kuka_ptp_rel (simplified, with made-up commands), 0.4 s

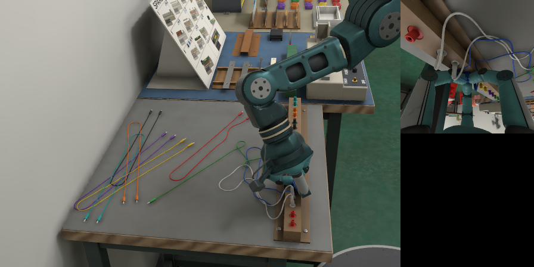R joints -29 15 63 30 -94 100, 314 164 30, -24 -33 -91, 43 -88 20, 1, tips 0 -9 135, 9 5 135, -7 4 136. Torso joints 833. Base. Camera 349 978 677, 16 -83 -54, -99 -16 -6

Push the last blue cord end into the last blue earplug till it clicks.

PTP_REL {A1 -0.67, A2 1.42, A3 -2.06, A4 0.11, A5 0.82, A6 0.29}
GRIP(0.3)
